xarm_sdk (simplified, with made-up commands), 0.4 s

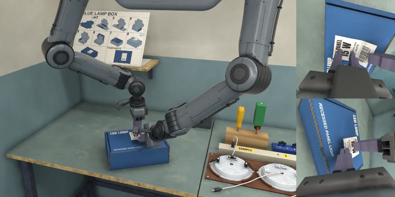R 158 123 110, 57 58 -58, 54 27 80, 1. L 223 165 112, 0 0 -100, -89 -45 0, 23. Base. Camera -825 -135 687, 91 22 -36, 24 -97 1
right.set_servo_cartesian([158.2, 123.1, 110.1, 126.2, -9.2, 128.9])
right.set_gripper_position(7)
left.set_servo_cartesian([223.5, 165.1, 112.0, -179.9, 0.0, -63.0])
left.set_gripper_position(211)
base.move(0.0, 0.0, 0.0)

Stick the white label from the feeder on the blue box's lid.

right.set_servo_cartesian([158.8, 120.8, 107.3, 127.0, -9.4, 128.6])
right.set_gripper_position(2)
left.set_servo_cartesian([227.6, 156.1, 94.5, -179.8, -0.2, -63.0])
base.move(-0.1, 0.1, 0.0)
